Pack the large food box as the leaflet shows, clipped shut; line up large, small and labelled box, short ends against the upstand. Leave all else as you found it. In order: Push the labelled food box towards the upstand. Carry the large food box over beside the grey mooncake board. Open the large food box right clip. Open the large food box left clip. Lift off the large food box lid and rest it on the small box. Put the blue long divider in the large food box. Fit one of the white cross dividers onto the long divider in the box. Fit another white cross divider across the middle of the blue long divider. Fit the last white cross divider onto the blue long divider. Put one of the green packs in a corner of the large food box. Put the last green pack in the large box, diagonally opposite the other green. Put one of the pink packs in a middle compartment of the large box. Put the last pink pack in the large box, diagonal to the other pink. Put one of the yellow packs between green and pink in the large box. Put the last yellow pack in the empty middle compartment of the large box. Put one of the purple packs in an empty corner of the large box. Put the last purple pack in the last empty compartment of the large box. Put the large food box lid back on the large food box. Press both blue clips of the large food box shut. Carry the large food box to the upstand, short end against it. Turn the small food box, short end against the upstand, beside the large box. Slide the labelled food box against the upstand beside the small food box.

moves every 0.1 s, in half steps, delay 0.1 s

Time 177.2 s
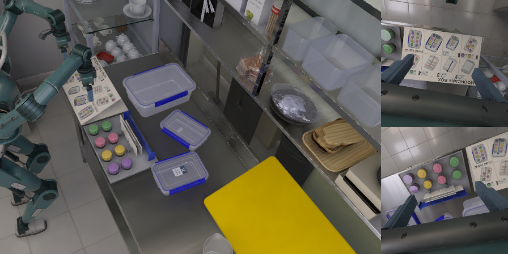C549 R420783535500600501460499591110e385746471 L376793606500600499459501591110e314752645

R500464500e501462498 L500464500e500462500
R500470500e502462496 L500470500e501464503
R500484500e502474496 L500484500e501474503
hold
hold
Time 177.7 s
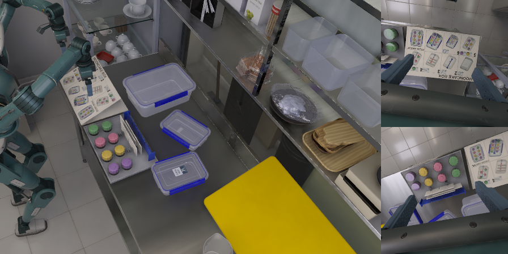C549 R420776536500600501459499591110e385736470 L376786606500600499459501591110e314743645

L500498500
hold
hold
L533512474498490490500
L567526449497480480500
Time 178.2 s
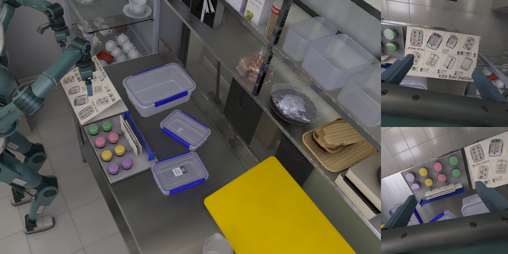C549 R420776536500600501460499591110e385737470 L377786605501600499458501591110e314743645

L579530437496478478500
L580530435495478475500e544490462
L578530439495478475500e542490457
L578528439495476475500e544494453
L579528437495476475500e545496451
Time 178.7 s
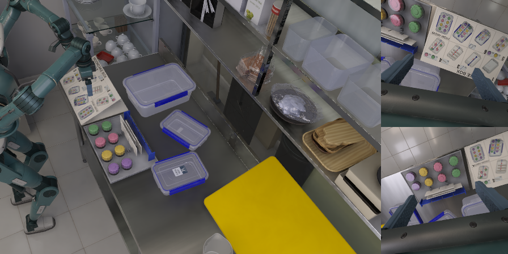C549 R420776536500600501460499591110e385736470 L398795589522597498441515580110e325741636

L578528439495478475500e545496447
L578528439494478477500
L578528439495476475500
L578528439495476475500
L574526443496478478500
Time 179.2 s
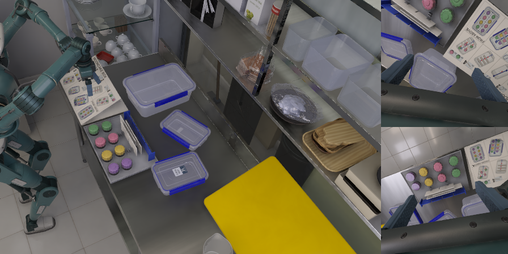C549 R420776536500600501460499591110e385737470 L419802572543590501431532564110e338741621

L545516465498488486500
L515504488499496493500
hold
hold
hold
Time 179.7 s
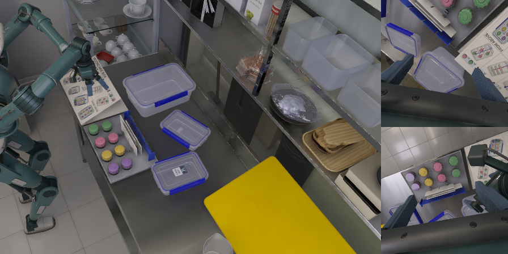C549 R420775536500600501460499591110e385737470 L427805566551586504429539558110e344742612

L503498499498500499500
L507494499496500495500
L513488500494502490500
L521482499489504486500
L528472498482504482500
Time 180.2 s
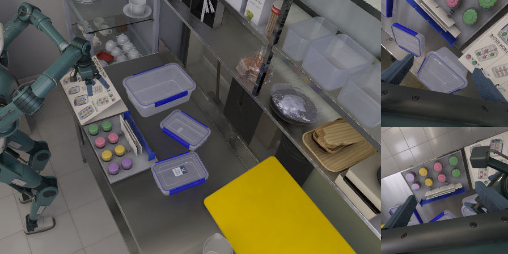C549 R420776535500600501460499591110e385737470 L429803566555584500432545557110e343742613

L529466497478504477500
L528458494470504476500
L526452489461504476500
L521446481448502478500
L511440474430496487500
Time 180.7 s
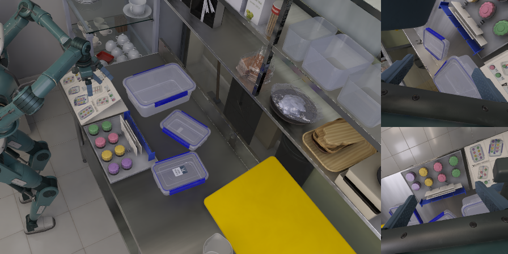C549 R420776535500600501460499591110e385737470 L437792564571567476446573542110e341744622

L503430468405490501500e491536558
L498424470384484517500e492540554
L498424479375480530500e496542547
L501426494379480539500e498542539
L507424513379482544500e498544535
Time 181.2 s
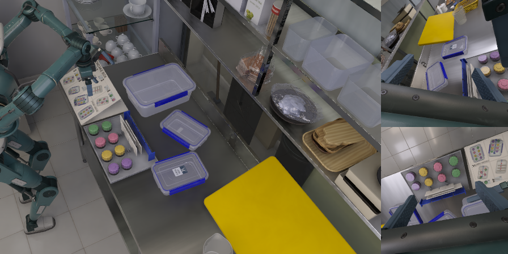C549 R420775536500600501460499591110e385736470 L437773557573530438437564457110e338753636

L516424535378482545500
L524428559376480549500
L529436580376480549500
L533448598374480548500
L535464617375480546500
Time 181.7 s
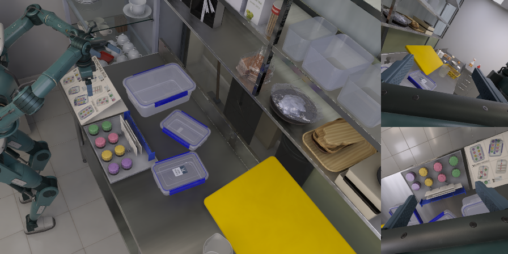C549 R420776535500600501460499591110e385737470 L443754573581489443444457429110e337764645

L535486630378480545500
L532508635379480544500e489544526
L526528634382478541500e487546525
L519546633388476539500e484542523
L512562625393476538500
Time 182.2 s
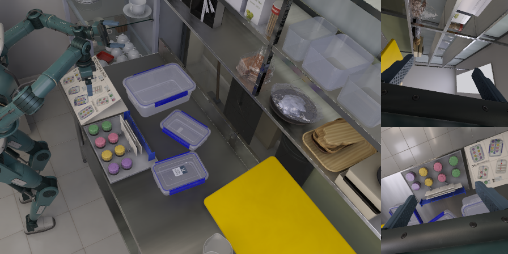C549 R420776536500600501460499591110e385736470 L451755608597481482484402514110e334776653

L505572613399476536500
L497578597408478531500
L490582585414476528500
L484580571423478528500
L483574556431480525500
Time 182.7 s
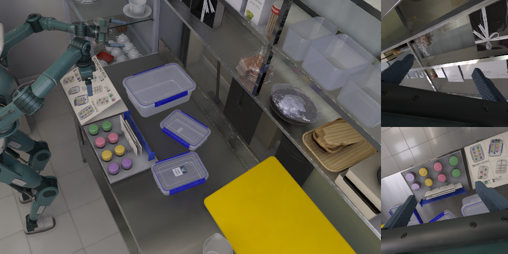C549 R420776536500600501460499591110e385737470 L451776636599510511496448585110e329786657

L480568544442480522500
L481562533450484519500
L484550523459486515500
L486538518469488513500
L488526510479492510500
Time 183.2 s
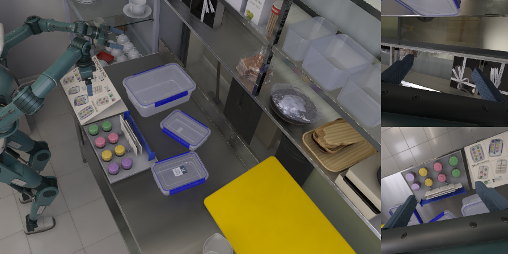C549 R420776536500600501460499591110e385737470 L445793645593534515486493599110e325791660

L493516505488496505500
hold
L499500502499500502500
hold
L500500500500500500500
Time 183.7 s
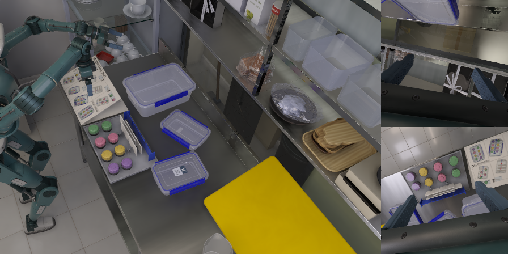C549 R420776535500600501460499591110e385737470 L444796646591539515484501599110e325792660

hold
R499502502
R496504507504502502500
R493506519509506505500
R488510528516510508500
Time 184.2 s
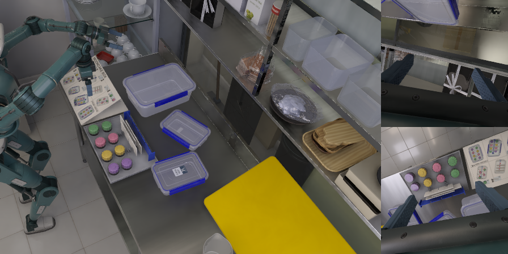C549 R419776537499600503461497592110e385737470 L444796646591539515483501599110e325792660

R483514538521514511500
R478514547526518515500
R472510555530522520500
R466506561534526526500
R461498568536532534500
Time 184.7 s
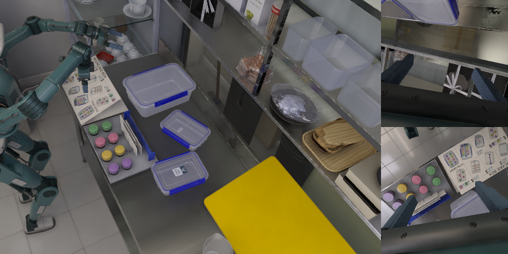C549 R413779549488596527478471593110e388740468 L444796646591539515484501599110e325792660

R456488569537538541500
R455478571537542550500e523534478
R456464569539546560500e525540477
R460450565538548571500e520542474
R466438557535550581500e518544473 L500500500
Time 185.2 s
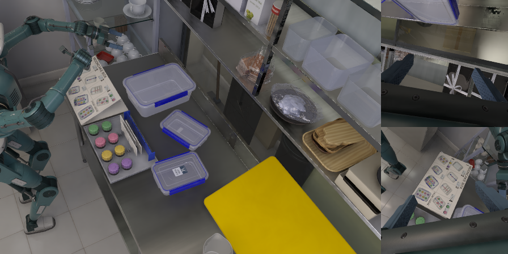C549 R402773568467568565533444576110e394748463 L444796646591539515484501599110e325792660

R476426546532550591500e517546471
R492420534529550598500e514546469
R509418522526548608500e512550468
R527418509523544617500e510550467
R546426494522540624500e506550467
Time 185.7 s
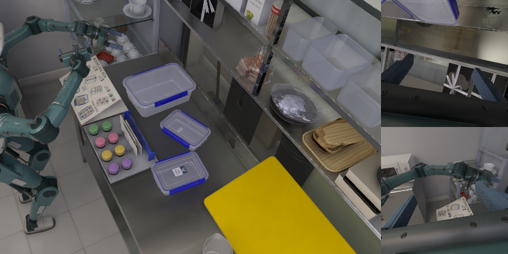C549 R399752577467513593594492534110e398760456 L444796646591539515484501599110e325792660

R561442482520538627500e502550465
R574462470519534629500e499550466
R581480460521530630500
R583504452523528631500
R581528447522528628500
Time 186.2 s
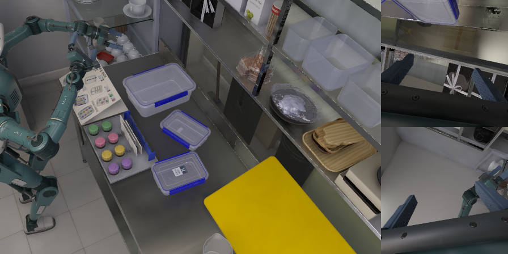C549 R418741570509476597547587517110e398773447 L444795646591539515484501599110e325792660

R575550442521528625500e484536465
R566568437523528622500
R552580437523530613500
R538594434521532609500
R523600433519536604500
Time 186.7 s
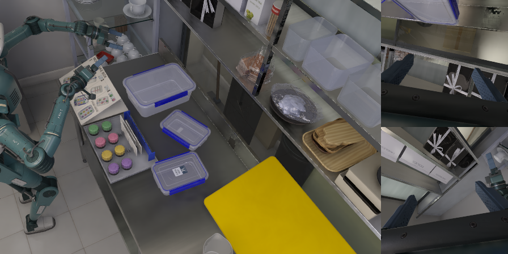C549 R435758553554494584448576539110e393783438 L444795646591539515484501599110e325792660

R508602432517538594500e479520476
R496602433513538585500e479520476
R486600435510538577500e480518478
R476592436507538569500e480516481
R471582438505538561500
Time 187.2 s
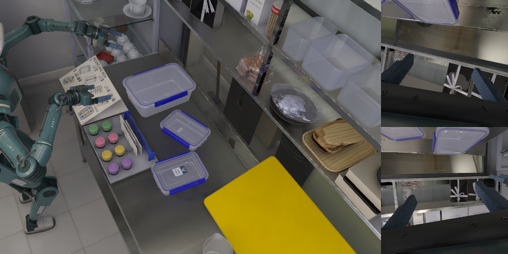C549 R435786535568536564429512569110e387789430 L444796646591539515484501599110e325792660

R467572441501536555500
R466562447501532546500
R467554454499530538500
R469544459497526532500
R474534467496520525500
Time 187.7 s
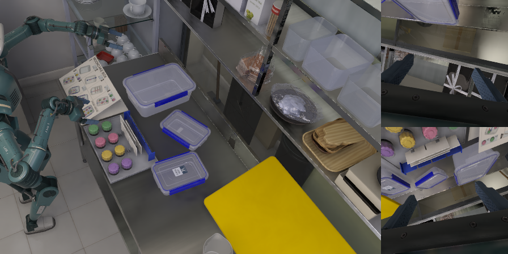C549 R426804521562564545455483587110e381790425 L444795646591539515484501599110e325792660

R481526472497516519500
R487516482498512513500
R493508492
hold
hold
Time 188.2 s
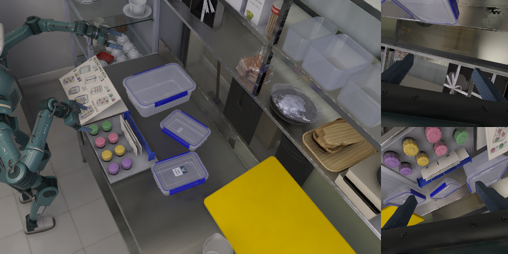C549 R422809516558573537467479592110e380790424 L444796646591539515484501599110e325792660

R525528508500500500460
R549558518500500500460
R558570523500500500460e524526519 Le502500501
R556568522500500500460
R557568520500500500460
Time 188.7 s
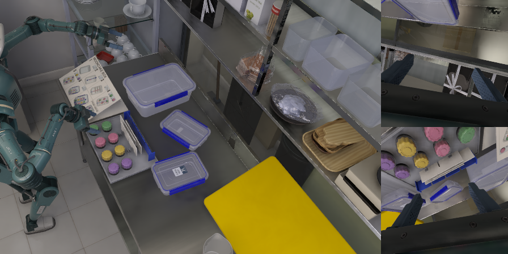C549 R432821519558573537467479592082e383794426 L444796646591539515483501599110e325792660

R559568521501500498464
R558568523
R553562520
R532540512500500500500
R512514504
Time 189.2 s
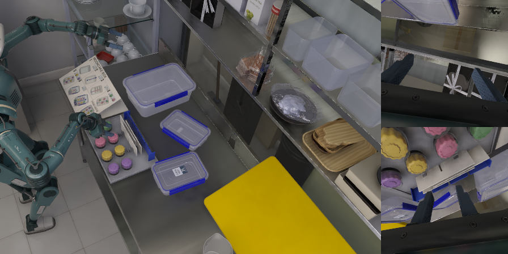C549 R447838525558573537467479592042e390800433 L444796646591539515483501599110e325792660

hold
hold
hold
B500498500
B501496501
R500500500 B502493501
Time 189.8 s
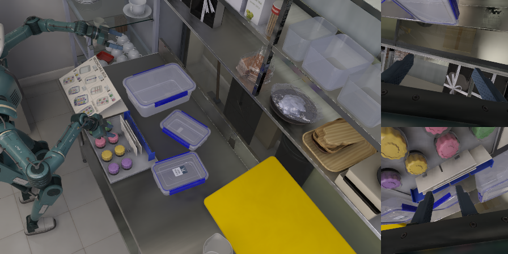C549 R448839524558573537467479592042e390801433 L444796646591539515484501599110e325792660

B503489501
B504486502
B504483503
B505480503
B506478503
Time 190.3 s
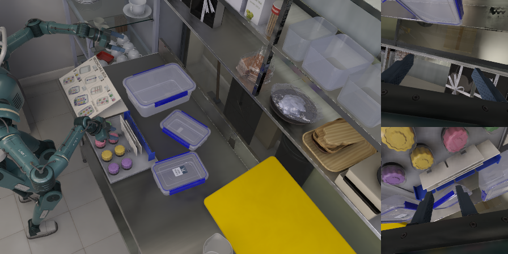C549 R452839520557573537466479592042e395801429 L448796641591539516483501598110e328792655

B507476503
B507473503
B507471504
B508469505
B509467505
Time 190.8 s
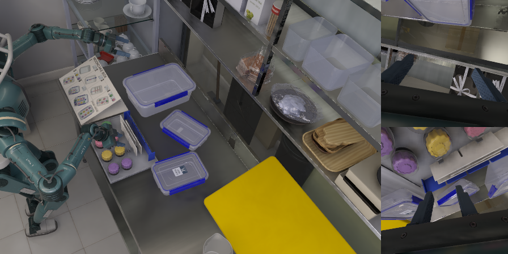C549 R462839510557573538465479591042e406801419 L456795632591539517481501598110e335792644

B509465505
B509464505
B510463505
B510462505
B510461505
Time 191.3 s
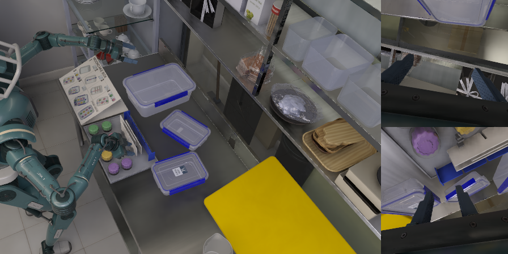C549 R475839498556573539463479591042e420801406 L467795619590539519480501598110e346792630

B510460505
B510461505
B510461506
B510462506
B510462506
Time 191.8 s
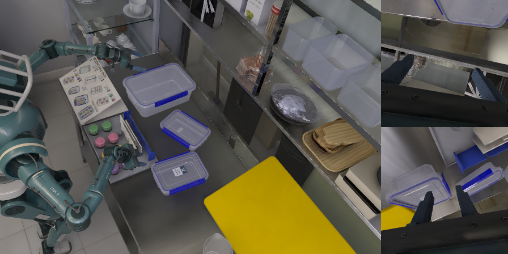C549 R490839484555573541462479590042e437801391 L479796605590539520478501597110e358792613

B510462505
B510464505
B510465505
B509466504
B508468504
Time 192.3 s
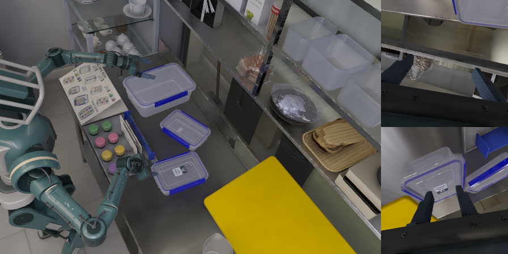C549 R504839472555573542460479589042e453801378 L490796593590539522476501597110e369792598

B507471504
B507473504
B507475504
B506477503
B505480503
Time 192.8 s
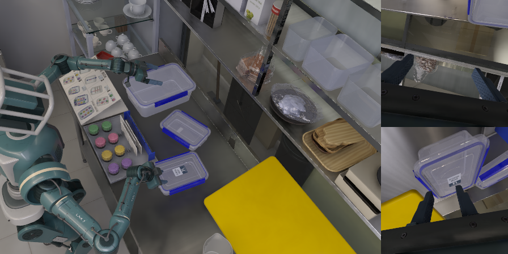C549 R514839462554573542459479589042e465801367 L499795583589539524474501597110e378792587

B504483502
B504486502
B503489502
B502492501
B501495500
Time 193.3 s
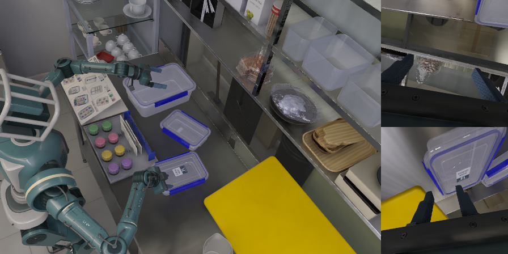C549 R520839458554573543458479588042e472801361 L504796578589539524473501596110e384792580

hold
hold
hold
R523532507
R546564512500502500500
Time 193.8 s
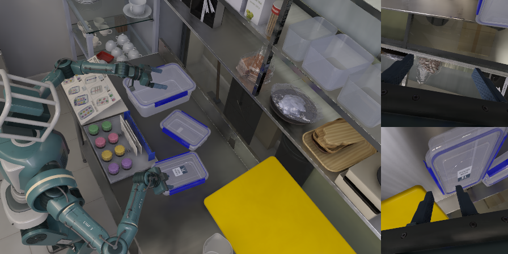C549 R521839457554573543458479588042e473801360 L504795577589539524473501596110e384792579

R542572510
R526560506
R510544503
R502532501
R500516500
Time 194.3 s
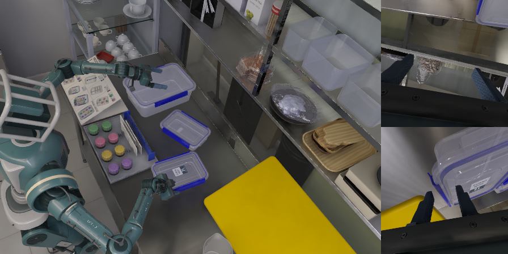C549 R529855459554573542459479589042e475807365 L505795577589539524473501596110e384792579

hold
hold
R500506500499500502468
hold
hold
hold
